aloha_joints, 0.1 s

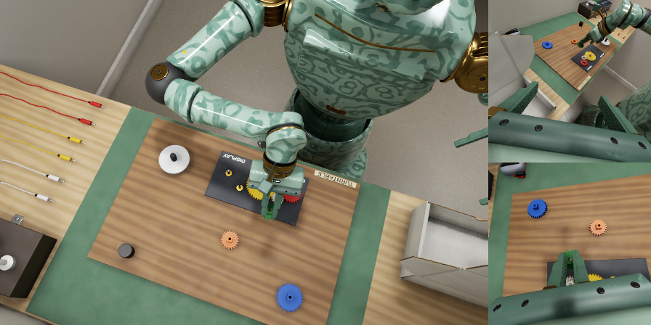R joints 96 31 -79 120 91 -111 -70, 543 -73 898, 52 11 -85, 19 -98 -1, 13. L joints 30 60 38 140 -103 117 -36, 364 271 1053, 42 -65 -63, -82 -57 4, 110. Torso joints 191. Base. Camera 764 -58 1739, -34 -12 -93, -37 93 1
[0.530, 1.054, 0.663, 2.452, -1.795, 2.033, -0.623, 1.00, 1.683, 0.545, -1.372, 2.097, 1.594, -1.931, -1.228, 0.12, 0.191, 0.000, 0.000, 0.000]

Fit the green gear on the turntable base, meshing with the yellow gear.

[0.531, 1.055, 0.661, 2.453, -1.795, 2.033, -0.621, 1.00, 1.665, 0.708, -1.354, 2.244, 1.616, -1.913, -1.255, 0.00, 0.191, 0.000, 0.000, 0.000]
